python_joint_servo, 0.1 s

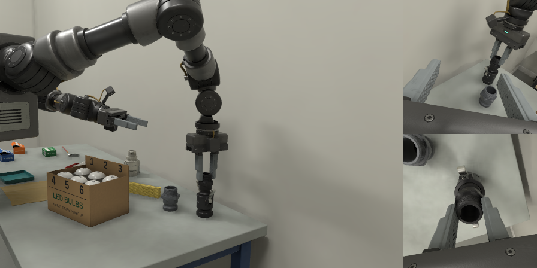R joints -30 117 1 109 -52 12 62, 382 -568 120, 0 0 -100, 86 -52 0, 32. L joints 74 -3 -96 105 -2 -38 -102, 418 -287 236, 29 -93 -21, -95 -30 0, 78. Torso joints 766. Camera -466 -1048 390, 85 50 -15, 51 -86 3
right.servo_j([-0.530, 2.049, 0.015, 1.907, -0.916, 0.211, 1.086])
right.gripper.move(0.032)
left.servo_j([1.292, -0.054, -1.676, 1.837, -0.031, -0.667, -1.775])
left.gripper.move(0.078)
torso.move(0.766)

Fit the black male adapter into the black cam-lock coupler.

right.servo_j([-0.575, 2.041, 0.029, 1.899, -0.893, 0.190, 1.086])
right.gripper.move(0.000)
